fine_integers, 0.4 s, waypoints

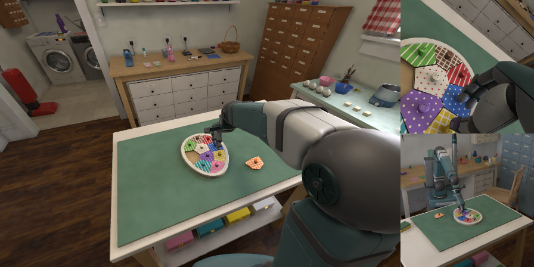R 527 100 75, -13 -1 -99, 98 16 -13, 24, tips 15 27 125, 24 67 126, 7 66 125. Base. Camera 24 173 574, 75 0 -66, 0 -100 0
52693,10003,7494,-19737,-23218,1408,2421,1536,2730,12493,2420,6663,12564,670,6637,12492,0,0,0

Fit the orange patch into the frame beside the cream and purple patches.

47987,-4726,6915,-22136,-19083,2608,2419,1528,2743,12493,2422,6657,12566,673,6644,12488,-10,0,2
